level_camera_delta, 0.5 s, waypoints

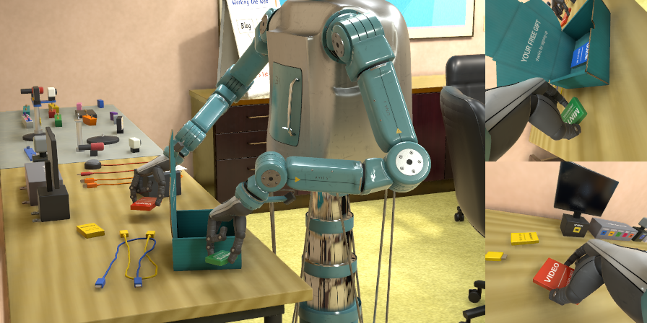R -283 588 2072, -12 91 -41, -96 0 27, 36, tips 15 10 124, 15 78 125, 6 44 67. L -57 571 1576, -18 96 -23, 79 0 -61, 27, tips 15 -17 124, 15 -73 126, 6 -45 65. Base. Camera 1416, 0 23 97, 100 2 0

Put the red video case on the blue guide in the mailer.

R595463438500482500485t500514499i501487498m500501496 L500500500500500500485t500494499i501506499m500500500 B500500500
